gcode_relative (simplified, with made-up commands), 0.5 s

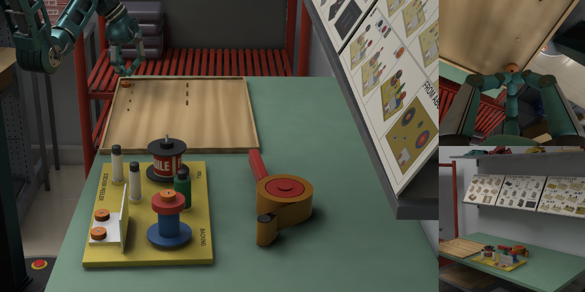R 165 359 50, 0 0 -100, -92 -38 0, 0, tips 0 -9 149, 7 4 148, -6 4 148. Base. Camera 1012 -1202 688, -31 84 -44, 94 35 1

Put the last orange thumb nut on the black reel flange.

G91 G1 X0.9 Y-0.1 Z-13.3 A0.0 B0.0 C0.0 S11.6
M100 (thumb) 0.0 0.5 0.2
M100 (index) -1.9 -1.2 0.7
M100 (middle) 0.2 0.6 0.5
